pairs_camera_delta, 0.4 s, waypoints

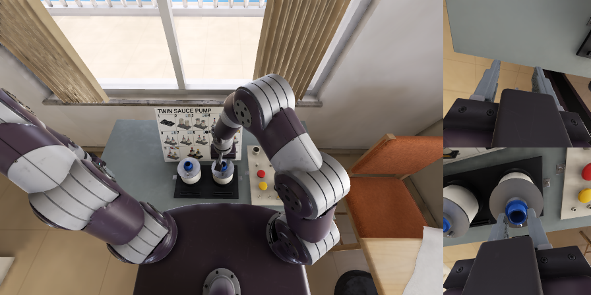R 7 66 775, 1 53 85, 100 -1 -1, 33. L -465 118 691, 1 53 85, 100 -2 0, 54. Base. Head 0 58. Camera 864, 0 -53 -85

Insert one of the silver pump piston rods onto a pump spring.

R: position x=+4 y=-6 z=-6 rotation rx=-0.1 ry=+0.0 rz=+0.1 grip=-1 | L: position x=+1 y=+0 z=+0 rotation rx=+0.1 ry=+0.1 rz=+0.0 | base forward=+0 left=+0 turn_left=+0.0 | head pan=-0.2 tilt=-0.1
